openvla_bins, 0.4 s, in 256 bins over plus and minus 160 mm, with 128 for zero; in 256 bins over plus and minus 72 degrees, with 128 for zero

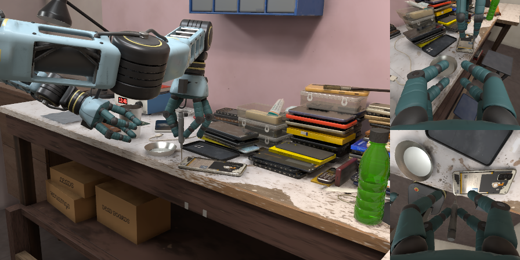R -22 2 994, -11 98 18, 92 17 -35, 44, tips 19 -30 131, 19 30 131, -19 10 129, -19 -13 131. L -160 0 1065, 89 46 -3, -17 27 -95, 20, tips 19 18 131, 19 -18 131, -19 -18 131, -19 18 131. Camera 1070, 1 -96 -27

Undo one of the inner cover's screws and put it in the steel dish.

134 131 117 127 209 152 100 128 128 128 128 128 128 128 128 128 128 128 128 128 128 128 128 128 128 46 128 128 128 128 128 128 128 128 128 128 128 128
